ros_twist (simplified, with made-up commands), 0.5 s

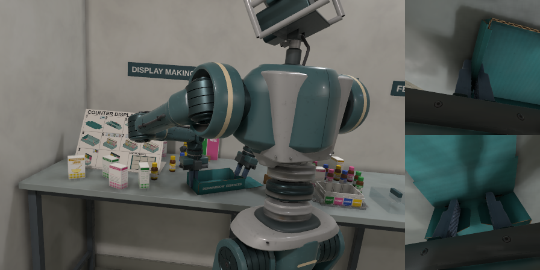R 464 -165 23, 0 33 -94, -100 1 0, 42. L 467 60 24, 0 -1 -100, -1 -100 1, 6. Base. Camera -551 519 482, 88 -42 -21, -42 -91 7

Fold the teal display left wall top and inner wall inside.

right_twist: {linear: {x: 0.001, y: 0.057, z: -0.001}, angular: {x: 0.19, y: 0.00, z: 0.00}}
right_gripper: {position: 0.070}
left_twist: {linear: {x: 0.000, y: 0.000, z: 0.000}, angular: {x: 0.00, y: 0.00, z: 0.00}}
left_gripper: {position: 0.006}
cmd_vel: {linear: {x: 0.000, y: 0.000}, angular: {z: 0.000}}
